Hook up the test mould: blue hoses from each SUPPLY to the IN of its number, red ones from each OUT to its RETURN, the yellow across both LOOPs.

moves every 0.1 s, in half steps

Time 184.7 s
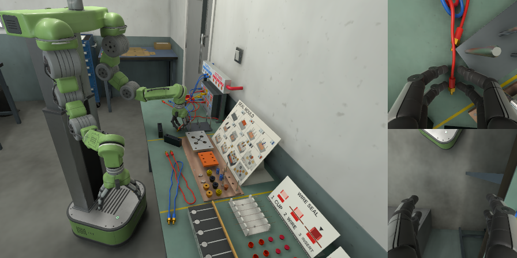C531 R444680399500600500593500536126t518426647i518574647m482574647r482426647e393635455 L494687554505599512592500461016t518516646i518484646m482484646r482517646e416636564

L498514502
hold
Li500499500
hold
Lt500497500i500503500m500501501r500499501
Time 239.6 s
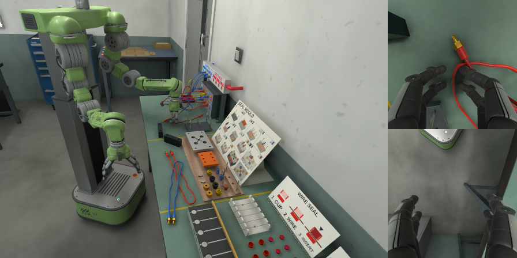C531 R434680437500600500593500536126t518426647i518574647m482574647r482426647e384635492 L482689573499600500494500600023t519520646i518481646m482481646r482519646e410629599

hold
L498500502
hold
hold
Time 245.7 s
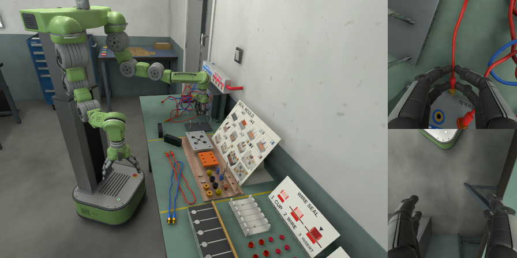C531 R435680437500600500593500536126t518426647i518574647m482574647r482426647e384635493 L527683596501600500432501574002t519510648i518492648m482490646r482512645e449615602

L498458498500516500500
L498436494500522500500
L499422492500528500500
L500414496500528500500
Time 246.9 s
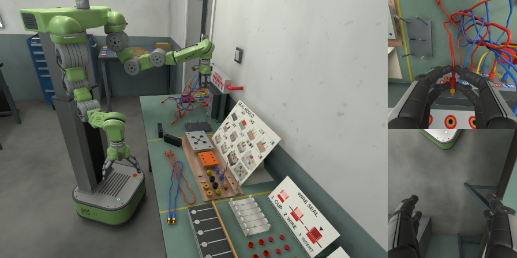C531 R435680437500600500593500536126t518426647i518574647m482574647r482426647e384635493 L528636602501600500469500595002t519510648i518492648m482490646r482512645e453592605

L504452568500506500500i500540471e514474529
L503464554e515486523
L500478534502502500500
L499488516
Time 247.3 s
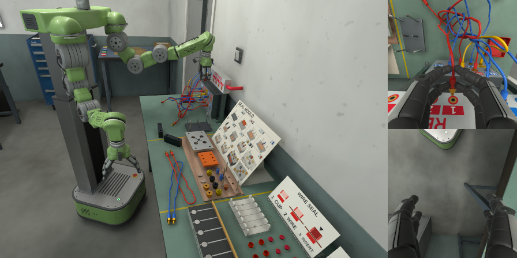C531 R435680437500600500593500536126t518426647i518574647m482574647r482426647e384635492 L530627616501600500472500596002t519510648i518492648m482490646r482512645e456588610

hold
hold
L496498500
hold
hold
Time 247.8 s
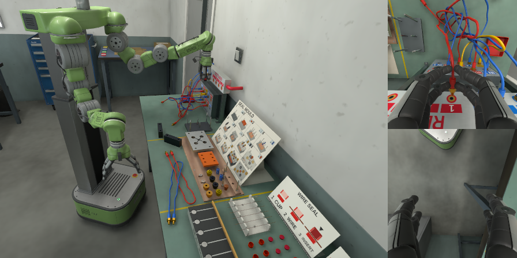C531 R435680437500600500593500536126t518426647i518574647m482574647r482426647e384635492 L530626616501600501472500596002t519510648i518492648m482490646r482512645e456588611

hold
L512502503500502500500
L524506506500504500500
L524510508
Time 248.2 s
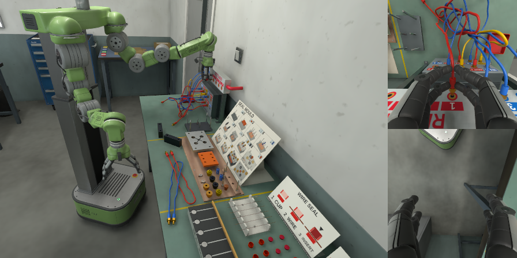C531 R434680437500600500593500536126t518426647i518574647m482574647r482426647e384635492 L533627617501600501474500597002t519510648i518492647m482490646r482512645e458588611

L520510507
L518504505
L516496505
L520498507
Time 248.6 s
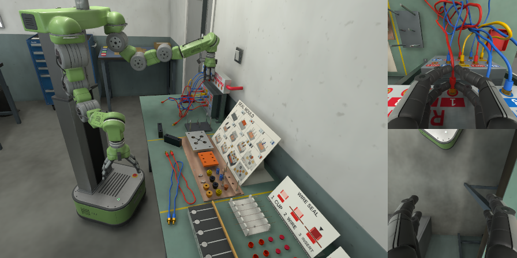C531 R434680437500600500593500536126t518426647i518574647m482574647r482426647e384635493 L537628618501600501474500597002t519510648i518492647m482490646r482512645e462587612

L520500507
L518500507
L510500505
hold
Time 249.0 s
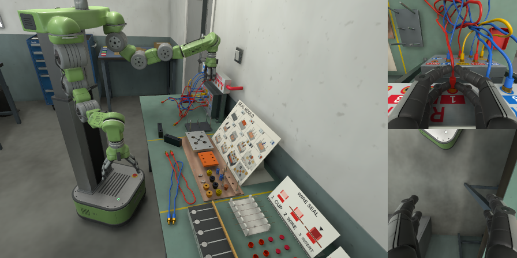C531 R434680436500600500593500536126t518426647i518574647m482574647r482426647e384635492 L538628618501600501474499597002t519510648i518492647m482490646r482512645e464586612

hold
L504500502
L498500502
L494502500
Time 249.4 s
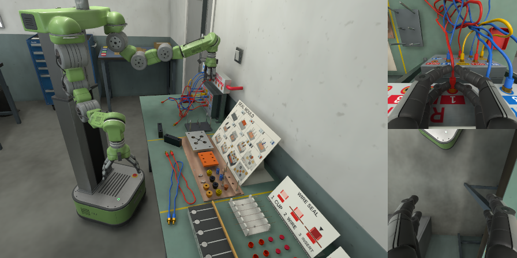C531 R435680437500600500593500536126t518426647i518574647m482574647r482426647e384635492 L538628618501600501474500597002t519510648i518492647m482490646r482512645e464587612

L490500499
L490500499m500535477
hold
hold
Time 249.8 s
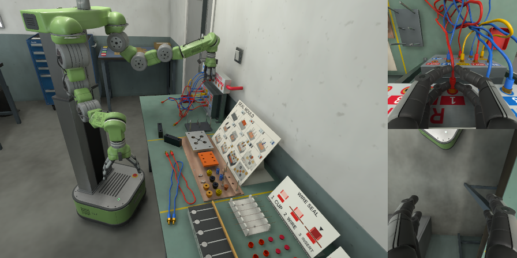C531 R435680437500600500593500536126t518426647i518574647m482574647r482426647e384635493 L537628618501600501474500596002t519510648i518492647m482490646r482512645e462587612

L494500500i500540472
L496500500t500478487i500530481m500526485r500474486
L496500500t500495495i500508494m500507496r500492496
Lt500508499i500491499m500492501r500506501
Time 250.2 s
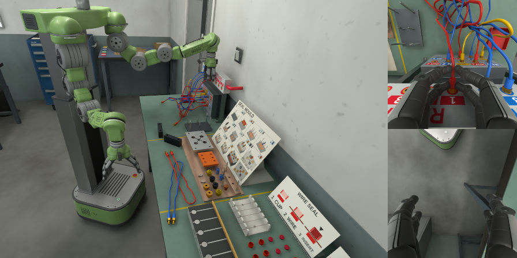C531 R434680437500600500593500536126t518426647i518574647m482574647r482426647e384635493 L538628618501600501474500597003t519511647i518492646m482489646r482512645e462587612

Lt500509499i500488499m500490501r500508501
Lt499510500i500486500m500490501r500508502
Lt500505500i500492501m500494501
Lt500501500i500498500m500498500r500502500
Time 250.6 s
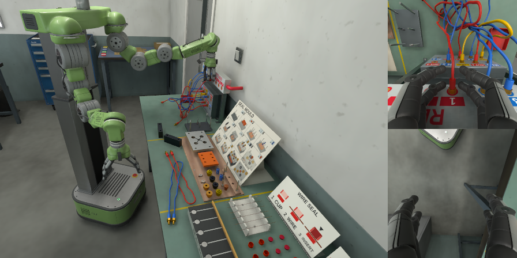C531 R434680437500600500593500536126t518426647i518574647m482574647r482426647e384635492 L537628618501600501474500597024t519520646i518480646m482480647r482520647e462587612

Lt500499500m500501500r500499500
L498498498i500501500r500499500
hold
L496498500
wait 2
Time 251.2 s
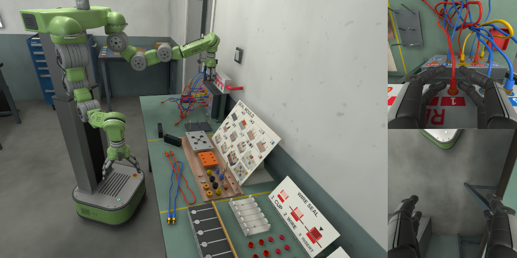C531 R434680437500600500593500536126t518426647i518574647m482574647r482426647e384635492 L537628618501600501474500597023t518519646i518481646m482481647r482519647e462587612

L484484497t500495500i500504500m500505500r500495500
L471472490
L460470469500508500500i500504500m500504500
L453478447500518502500t500495498i500507498m500507497r500492497
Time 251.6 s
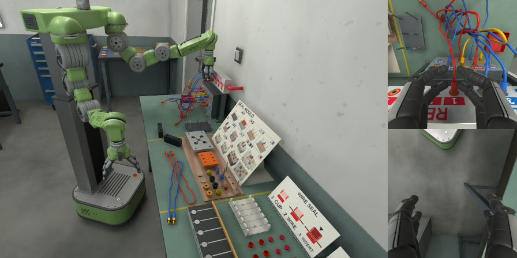C531 R435680437500600500593500536126t518426647i518574647m482574647r482426647e384635493 L532624615502600501476500597015t518515646i518484646m482485647r482515647e458586610

L451488425500528502500t500499500i500501500m500501500r500499500
L452500409500536502500
L454510407500538502500t500502501
Re502498498 L456516411500538502500i500499501e472524462
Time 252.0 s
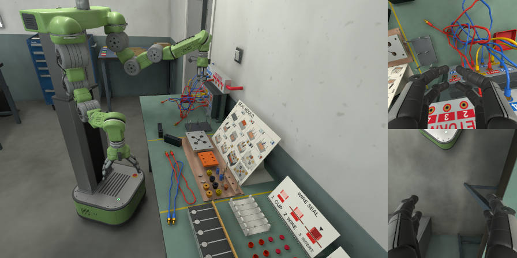C531 R434680437500600500593500536126t518426647i518574647m482574647r482426647e384635492 L523623599501600501497499600012t518514646i518486646m482487646r482513646e449587602

L458524411500540502500m500499500
L458530409500540502500
L456532409498540502500
L454532407498540502500
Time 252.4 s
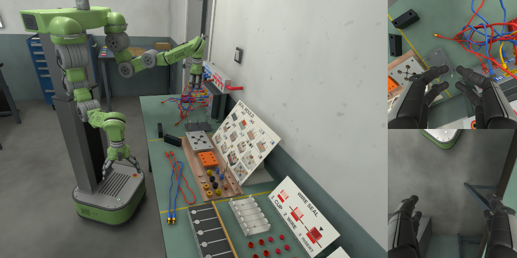C531 R435680437500600500593500536126t518426647i518574647m482574647r482426647e384635492 L513630576501600501531499595013t518514646i518485647m482486646r482514647e442594593

L456532407500540500500
L458532409500540500500
L456534409500542502500
L456532409498540502500e480514465
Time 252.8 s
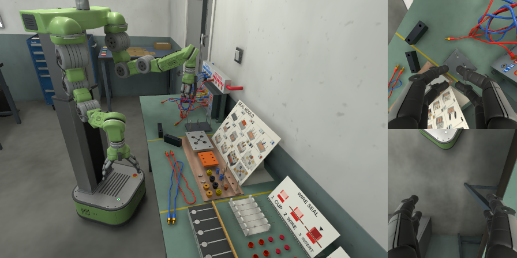C531 R434680437500600500593500536126t518426647i518574647m482574647r482426647e384635492 L505636558501600501555499583013t518514646i518485647m482486646r482514647e437601585

L458534409498538500500e480508467
L457538413500536500500
L455542413500534500500
L457542413498532500500
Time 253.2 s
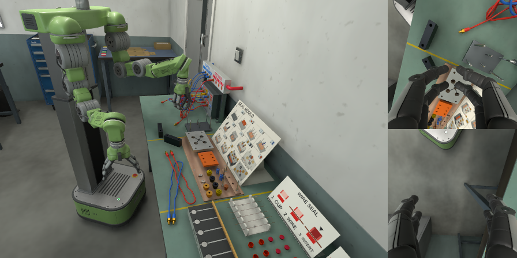C531 R434680436500600500593500536126t518426647i518574647m482574647r482426647e384634493 L495646535501600501579499561013t518514646i518485647m482486646r482514647e433604577

L457544415498532500500
L457544415500532500500
L457544415500532500500
L457544415498530500500
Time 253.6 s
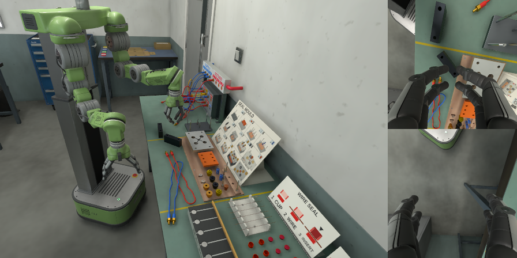C531 R434680436500600500593500536126t518426647i518574647m482574647r482426647e384634493 L486656515500600502592499540013t518514646i518485647m482486646r482514647e431609567

L457546417498530500500
L457544417498530500500
L459540419500530500500
L463538425500528500500
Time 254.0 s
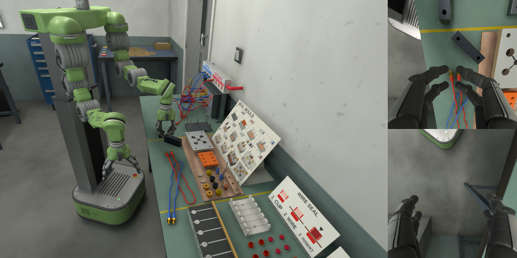C531 R434680436500600500593500536126t518426647i518574647m482574647r482426647e384634493 L476666496500600502598499518013t518514646i518485647m482486646r482514647e430611556

L473528446498520500500
L484516469496512500500
L491506487
hold
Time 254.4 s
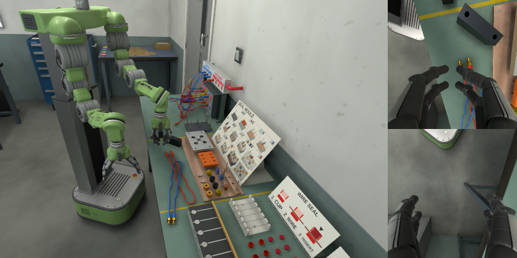C531 R434680436500600500593500536126t518426647i518574647m482574647r482426647e384634493 L472671487500600502600500507013t518514646i518485647m482486646r482514647e429611551

hold
hold
hold
hold
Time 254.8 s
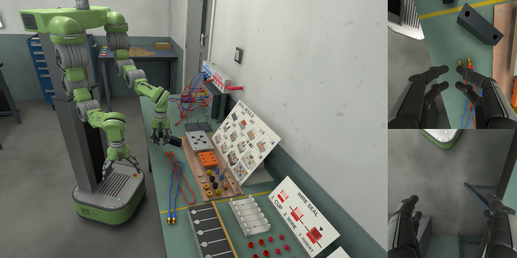C531 R434680436500600500593500536126t518426647i518574647m482574647r482426647e384634493 L472671487500600501600500507013t518514646i518485647m482486646r482514647e429611551

L500498504
L500498506
hold
hold
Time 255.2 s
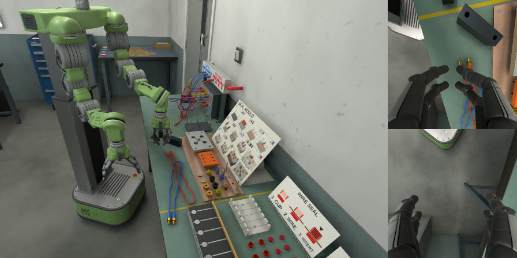C531 R434680436500600500593500536126t518426647i518574647m482574647r482426647e384634493 L472671487500600501600500507013t518514646i518485647m482486646r482514647e429611551

hold
B501498500
B505492500
B510483500
